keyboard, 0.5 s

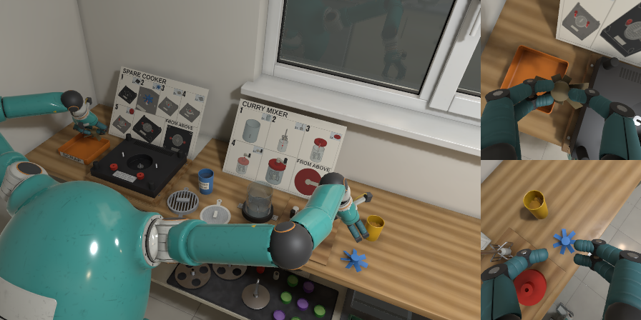R 398 894 803, 49 86 15, 28 0 -96, 35, tips 0 -26 129, 12 26 131, -12 26 131. L -523 925 1285, 4 88 48, 99 2 -11, 19, tips 0 19 129, 12 -17 131, -12 -18 131. Base. Camera 1043, 4 63 78, 100 -6 0

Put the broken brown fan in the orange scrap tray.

L> a61 f48 w29 k11 q9 l1 x15
